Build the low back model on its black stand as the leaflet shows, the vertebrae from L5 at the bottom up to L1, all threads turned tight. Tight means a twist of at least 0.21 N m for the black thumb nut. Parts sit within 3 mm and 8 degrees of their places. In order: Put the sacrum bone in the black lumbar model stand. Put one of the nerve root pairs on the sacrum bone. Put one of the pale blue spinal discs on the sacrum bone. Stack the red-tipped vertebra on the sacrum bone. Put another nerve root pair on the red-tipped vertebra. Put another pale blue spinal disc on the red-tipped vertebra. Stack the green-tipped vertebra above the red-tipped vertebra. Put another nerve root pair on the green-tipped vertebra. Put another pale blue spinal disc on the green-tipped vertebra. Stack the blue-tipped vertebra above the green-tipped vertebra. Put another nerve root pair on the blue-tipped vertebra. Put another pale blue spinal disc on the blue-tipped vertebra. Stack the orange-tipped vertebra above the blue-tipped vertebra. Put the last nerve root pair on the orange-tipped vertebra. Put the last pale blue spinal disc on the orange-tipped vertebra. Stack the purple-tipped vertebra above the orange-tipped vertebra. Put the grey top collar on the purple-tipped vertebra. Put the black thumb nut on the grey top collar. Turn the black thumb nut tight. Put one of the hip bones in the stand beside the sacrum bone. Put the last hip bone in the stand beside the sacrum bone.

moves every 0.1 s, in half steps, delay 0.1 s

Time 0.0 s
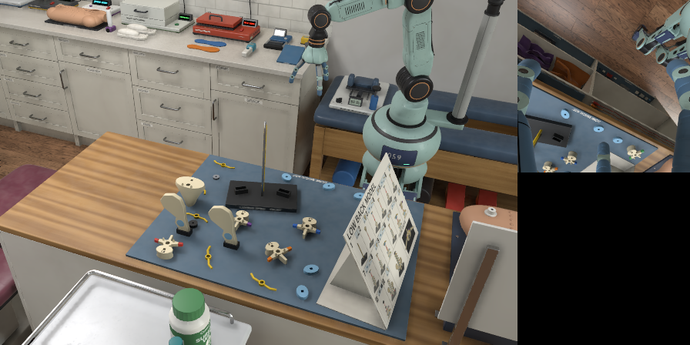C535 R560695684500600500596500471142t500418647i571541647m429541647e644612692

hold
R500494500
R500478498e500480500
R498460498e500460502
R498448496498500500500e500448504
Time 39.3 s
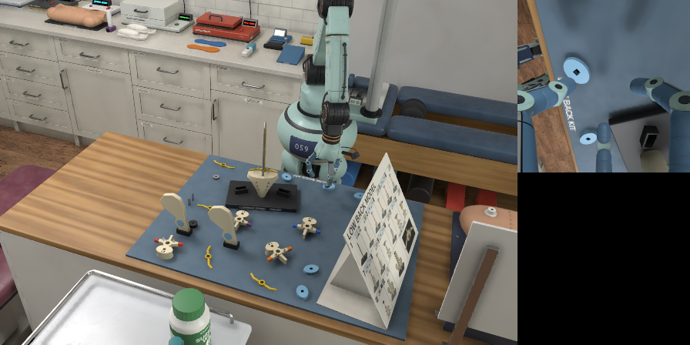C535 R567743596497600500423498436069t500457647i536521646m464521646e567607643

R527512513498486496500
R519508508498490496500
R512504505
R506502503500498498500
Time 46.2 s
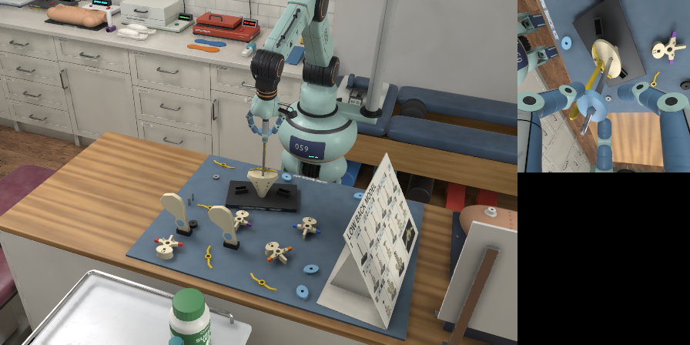C535 R512692580501597526412513455046t500468647i523513645m471517647e546609644

R502502502520500498500
hold
hold
hold
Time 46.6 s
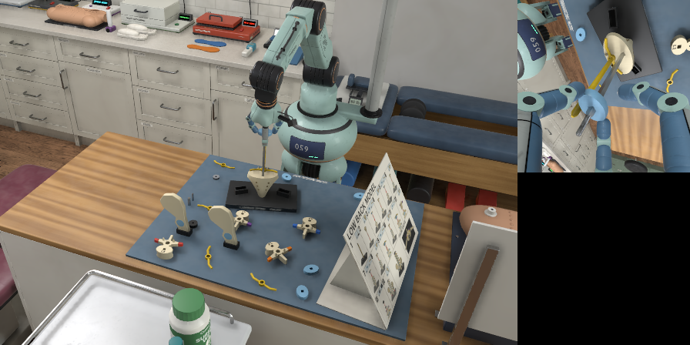C535 R512692580502592538412520457046t500468647i524513646m471517647e544617635

R500524500
R500546500500498500500
R500562500500496500500
R500570498500496500500
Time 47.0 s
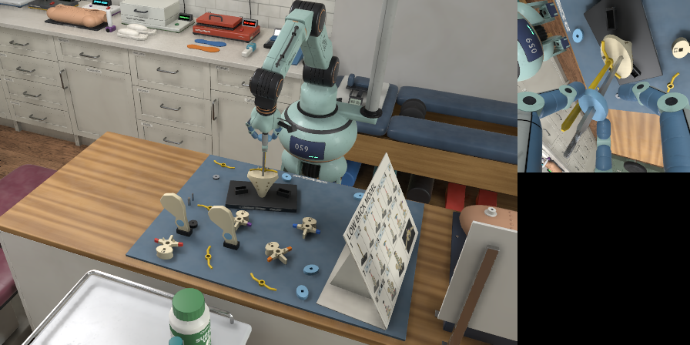C535 R512699580502592538412520456046t500468647i524513646m471517647e544618634

R500576500500496500500
R500574500500496500500
R500572500500494502500
R500574500
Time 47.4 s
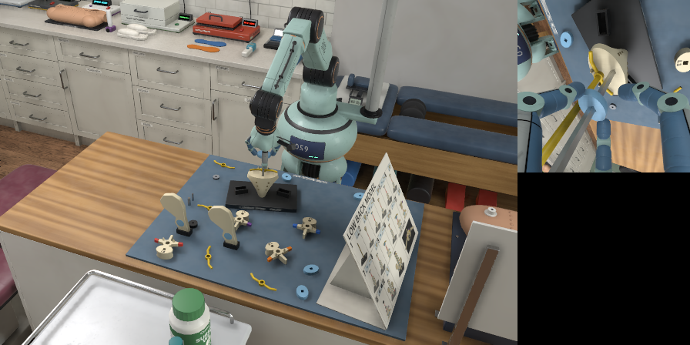C535 R512715580500592539414520454046t500468647i524513646m471517647e542622630

R500570500498496500500
R500564498498496500500
R500546500
R500530500
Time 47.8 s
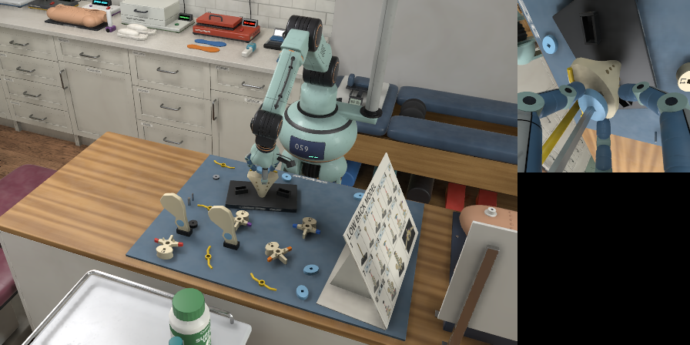C535 R513729580499592539415520451046t500468647i524513646m471517647e541627626

R500514500
R500506500t500503499m504497499
Rt500501500m501499500
Rt500499500i501501500m499501500
Rt500497500i503502500m497502500
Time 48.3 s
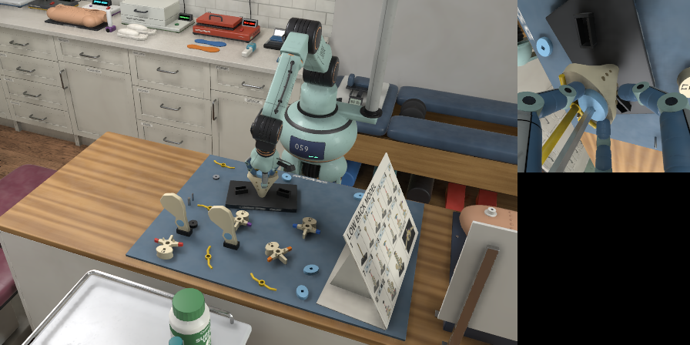C535 R513732580499592538415519451047t500467647i524513646m470517647e541629624

Rt500495500i505503500m495503500
Rt500493500i509505501m493504500
Rt500496500
Rm499501500
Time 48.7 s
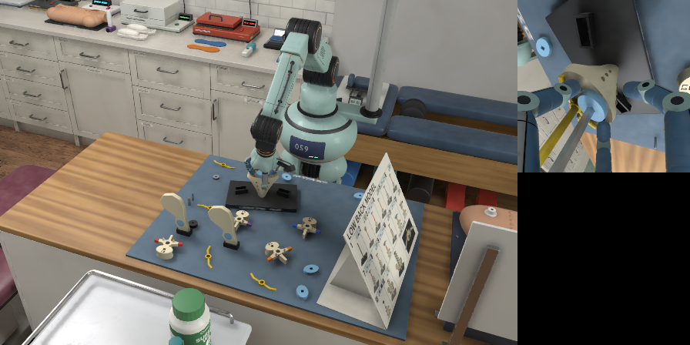C535 R513732580499592538415519451061t500461647i530517646m465520647e541629624

Ri503502500
Rm502499500
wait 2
R499480492
R500462484
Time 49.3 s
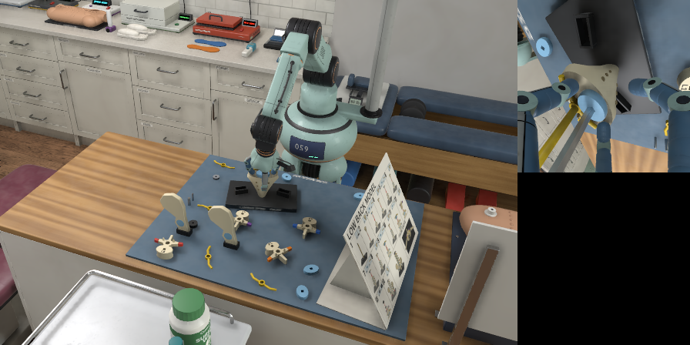C535 R513732580499592538415519451064t500460647i534520646m465520647e541628624

R500456482
R500460484
R499474490
hold
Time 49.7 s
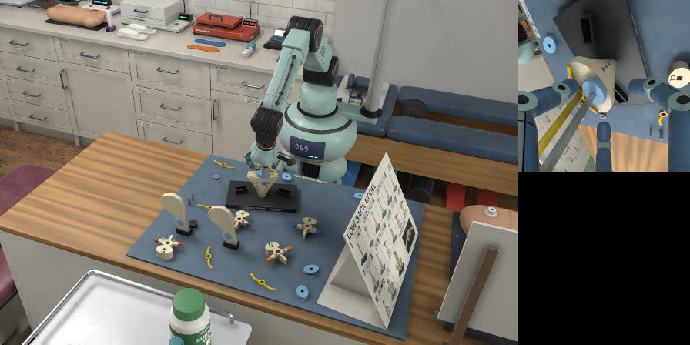C535 R512723576499592538415519451064t500460647i534520646m465520647e542627625

hold
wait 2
Rt500494502i505503502m495503502
Rt500481503i517510503m483510503
Rt500468502i529517502m472516502
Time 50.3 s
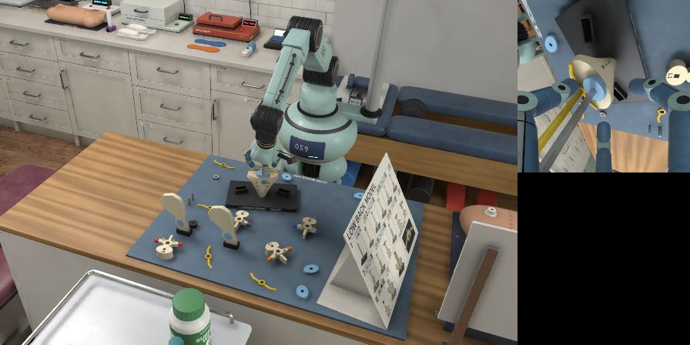C535 R512722576499592538415519451066t500459648i535520647m464521647e542627625

Rt500465497i530517498m470517498
Rt500478496i520512496
Rt500489497i510506497m490506497
hold
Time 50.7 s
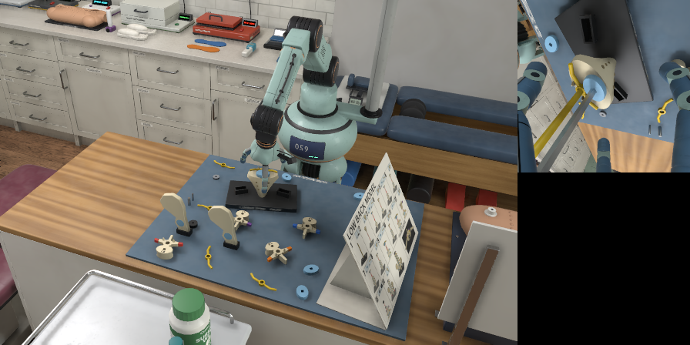C535 R512722576499592538415519451141t500421647i567539648m432539648e542627625

hold
hold
R500492480495498493500t500506500i494497500m505497499
R499482456488494485500t500513500i489494500m510494500
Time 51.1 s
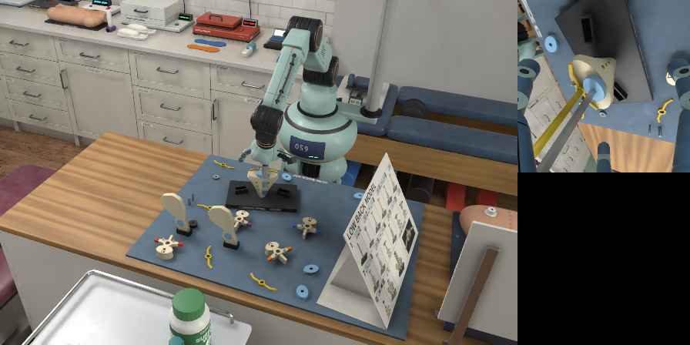C535 R512722576499592538415519451142t500417647i571541646m429541647e542627625

R495472431477490475500t500512500i490494500m509495500
R489462414467484468500t500509500i491494500m509495500
R473456411454476463500t500506500i490494500m509495500
R455458415440470463500t500505500i491495500m509495500
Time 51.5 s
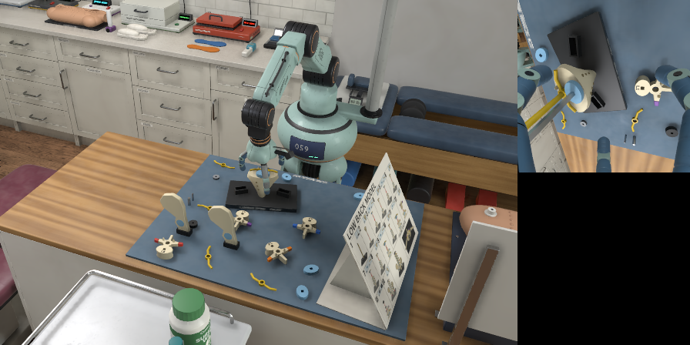C535 R512717562512596524423524441122t500431647i559534647m440535647e538632623

R427464430429470470500t500505500i496498500m503498500
R407474450427474482500t500506500i498499500m503498500
R394482474432482495500t500499500i496497500m504498500
R388490496439490505500t500500499i499499500m502499500
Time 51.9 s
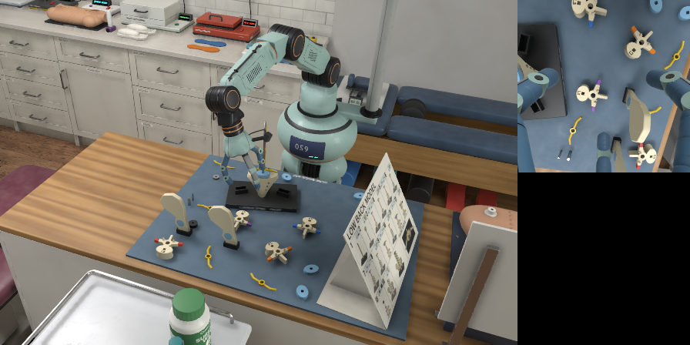C535 R498709545532593483442505418106t500438647i552530647m447530647e525635627

R384494510446496514500t500499500
R385498520454502519500t500505500i496498500m504498500
R388502528463506524500t500504500i501501500m499500500
R392508535469508525500t500505500i496498500m504498500
